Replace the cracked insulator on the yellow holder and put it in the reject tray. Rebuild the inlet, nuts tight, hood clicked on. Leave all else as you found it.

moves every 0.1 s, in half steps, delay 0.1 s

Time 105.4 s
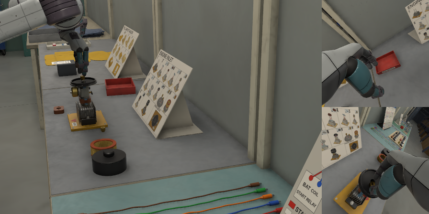C518 R413598689501600502541501409010t522537653i524580655m508554592e416523604 L386574790499600501405500470070t521487653i534397655m509397654e273574834

R501500504498624501500e503504518
R502502501499624502500
R504500499499624502500e500506469
R503500497501624502500
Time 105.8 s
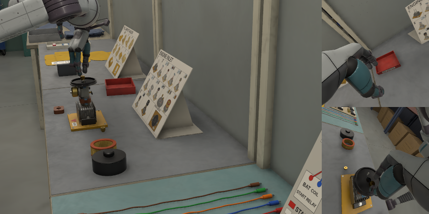C518 R413597690502600500455501411010t522537653i524580655m508554592e416523608 L386574790500600501405500470070t521487653i534397655m509397654e273574834

R502500499502624501500e493504425
R501500498502624501500
R501498498502624501500e479498394
R501498498502626501500
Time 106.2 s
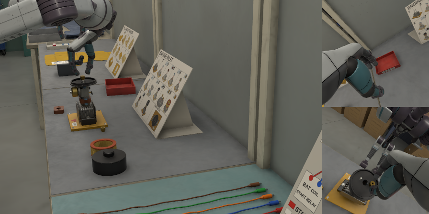C518 R414598689501600498402501479010t522537653i524580655m508554592e415524595 L386574790500600501405500470070t521487653i534397655m509397654e273574834

R501500498504626501500e458484379
R501506498506622500500
R499512498506620500500t499498500e440460396
R498518499504610501500t500502500i500497500e440450420
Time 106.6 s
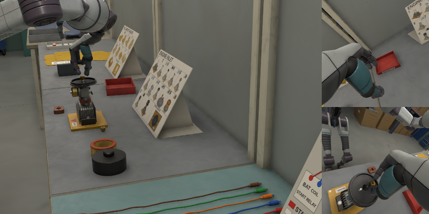C518 R414598689500600498423502563010t522537653i524580655m508554592e407520572 L386574790500600501405500470070t521487653i534397655m509397654e273574834

R498514499504592499500t500503500i500496500e442434451
R498512501504580499500i500496500
R500508500503564497500t500503501i500501500
R500504500503534497500
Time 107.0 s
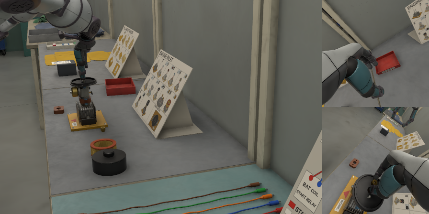C518 R414602689498600499481501598007t522539653i524578655m508554592e396506563 L386574790500600501405500470070t521487653i534397655m509397654e273574834

Rt500503500
R501502498502502499500i500497499
Rt500509497i501490497m500500498
Rt501515495i502484495m501500496
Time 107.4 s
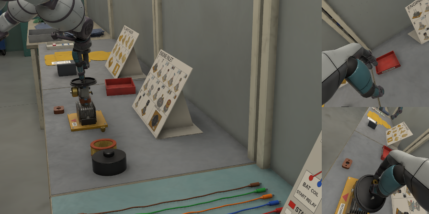C518 R414602689499600500497500600005t522541653i524578655m508554593e392499564 L386574790500600501405500470070t521487653i534397655m509397654e273574834

Rt501517494i503482494
Ri503483495m500500496
R501498502m500500496
Rm500500496
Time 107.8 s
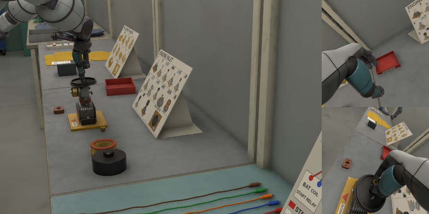C518 R414602689499600501497499600002t522543653i524576654m509554588e392499564 L386574790500600501405500470070t521487653i534397655m509397654e273574834

Rm500500496
hold
Rm500500496
R500498500500496500500
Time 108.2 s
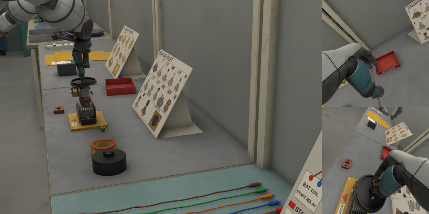C518 R414602689499600501497499600003t522542653i524575654m509554583e392499564 L386574790500600501405500470070t521487653i534397655m509397654e273574834

R501498502500474500500
R501498502500446500500t502517495m500501498
R502500499500432500500
R502500501499418502500
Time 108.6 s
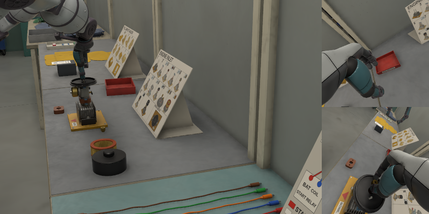C518 R414602689500600500478500598003t521541653i524575654m509555580e397508562 L385574790500600501405500470070t521487653i534397655m509397654e273574834

R501498502499400502500
R501500504499386502500e560552588
R501500504499378502500
R499498504498376501500
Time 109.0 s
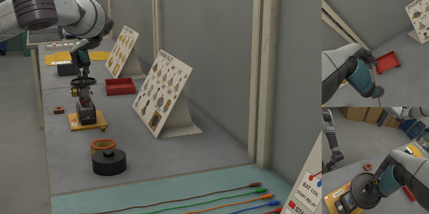C518 R414602689500600500421500562003t522543653i524576655m509555579e408523571 L386574790500600501405500470070t521487653i534397655m509397654e273574834

R499498504498376501500e536508625
R499498502496376499500
R499498502496374499500
R499496502496374499500e510494595
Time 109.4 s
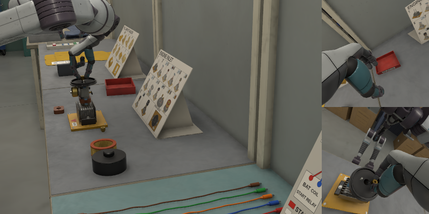C518 R414602689499600501403500477003t522543653i524576655m509555579e416527594 L386574790499600501405500470070t521487653i534397655m509397654e273574834

R499496502495376497500
R498496501497376497500e499486554
R498496501497376497500
R498494501498376499500e494480510
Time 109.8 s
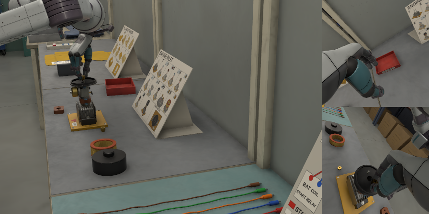C518 R413602689499600501457500410003t522543653i524576655m509555579e418526608 L386574790499600501405500470070t521487653i534397655m509397654e273574834

R498496501499376498500
R498496499499376498500e492484463
R499496498501376498500t503516495e488482439
R499498498501376498500
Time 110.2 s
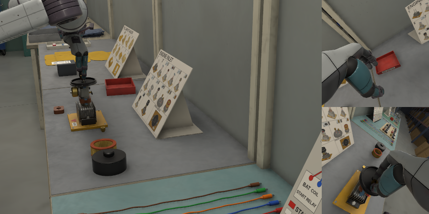C518 R413602689499600500544500410003t521543653i524576655m509555579e417524606 L386574790500600501405500470070t521487653i534397655m509397654e273574834

R499498496501374498500e482502391
R499500496502376499500e475508370
R499500496504382499500
R499500498504388501500
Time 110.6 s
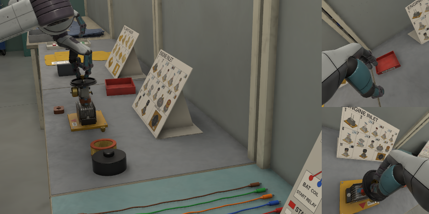C518 R413602689500600499598500478003t522543653i524576655m509555579e413523586 L386574790500600501405500470070t521487653i534397655m509397654e273574834

R501498498504394501500e460546368
R501500498504400501500e456536385
R502500499504410501500e459524405
R502498499504420501500
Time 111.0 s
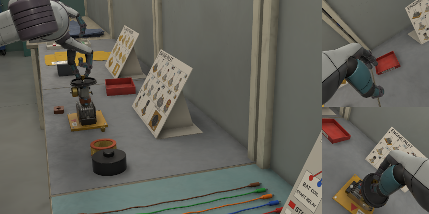C518 R413602689500600499585501552003t522543653i524576655m509555579e406530561 L386574790500600501405500470070t521487653i534397655m509397654e273574834

R502498499505426503500e474522449
R502500499505436503500
R502500501504462501500
R502500501502486501500t504516494
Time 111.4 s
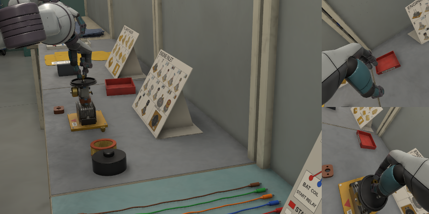C518 R414601689500600500547500588003t522543653i524576655m509555579e401534550 L386574790500600501405500470070t521487653i534397655m509397654e273574834

hold
hold
R499484498
R500466492
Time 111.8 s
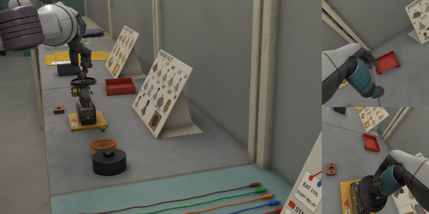C518 R414601689500600500541500591003t523543652i524576655m509555579e400535549 L386574790500600501405500470070t521487653i534397655m509397654e273574834

R505456472500504500500
R511462446500508500500e462496448
R520478408500512500500e440512420
R524496386500516500500e428534405
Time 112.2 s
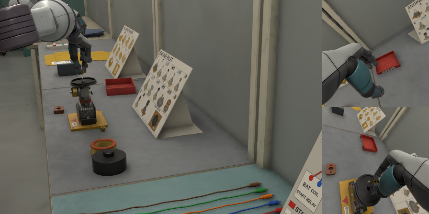C518 R415594683500600501544500590003t523543652i524576655m509555579e396534543 L386574790500600501405500470070t521487653i534397655m509397654e273574834

R523516391501516502500e430544413
R518534411501514502500e442544434
R513566439498514501500e462542458
R508594461498516499500t502515495i502483494e479542476
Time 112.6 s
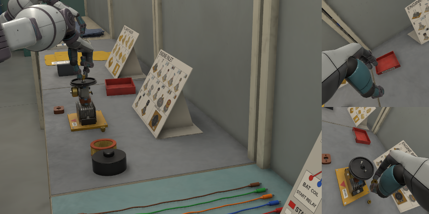C518 R420596661499600502553499585003t523543652i524576655m509555579e381542525 L386574789500600501405500470070t521487653i534397655m509397654e273574834

R507618469498516501500e487542483
R506628467500518500500e488544485
R507630465500518500500e491544488
R507626469499516498500
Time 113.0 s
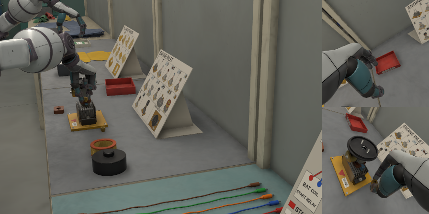C518 R422619653499600501563500578003t523542652i524575654m509555579e378551521 L386575790500600501405500470070t521487653i534397655m509397654e273574834

R503610479499512498500
R499588490
R499562496
R500540500
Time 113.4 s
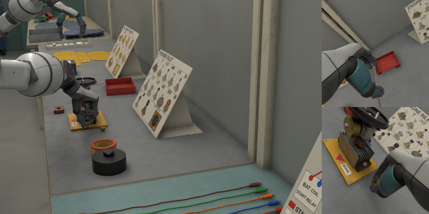C518 R423642649499600501569500572003t523542652i524575654m509555579e377559520 L386574790500600501405500470070t521487653i534397655m509397654e273574834

R500518500
R500506500
hold
hold
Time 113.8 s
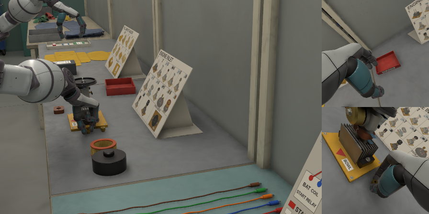C518 R423647648500600501569499572003t523542652i524575654m509555579e378561520 L386574790500600501405500470070t521487653i534397655m509397654e273574834

R500500500t501512497i502488496
R500498500t500504499i500496499
R500498500t500499500i500501500
hold
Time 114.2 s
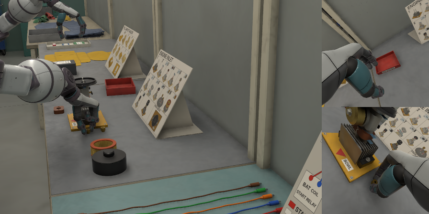C518 R423647648500600501569499572004t523541653i524576654m509555579e378561520 L386574790500600501405500470070t521487653i534397655m509397654e273574834

Ri500501500
Rt500499500
Rt500497500i499502500
Rt500493500i499505500m500500502
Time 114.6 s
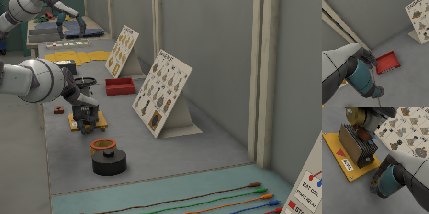C518 R423647648500600501569499572007t523540653i524578655m509555579e378561520 L386574790500600501405500470070t521487653i534397655m509397654e273574834

Rt499494500i499505500m500497505
Rm500499509
Rm500500505
R500496500m500500503
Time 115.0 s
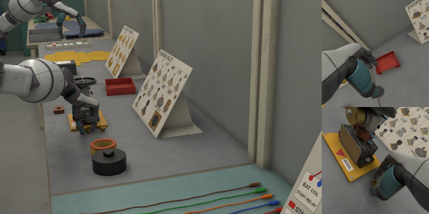C518 R423647649500600501569499572015t522533653i523583655m509553586e378561520 L386574790500600501405500470070t521487653i534397655m509397654e273574834

R500482500m500500503e498488499
R500464500500504500500e498480501
R499436504500516500500m500500503
R499412511498534501500m500500503
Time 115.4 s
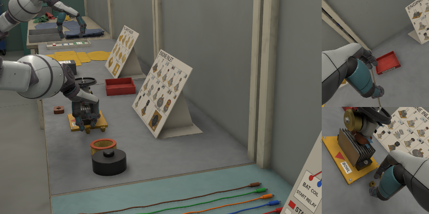C518 R423642648500600501571499570015t522533653i523583655m509554589e378558520 L386574790500600501405500470070t521487653i534397655m509397654e273574834

R497396519498558501500
R496398526498578501500m500501502
R496396532498590499500
R496390534498598499500
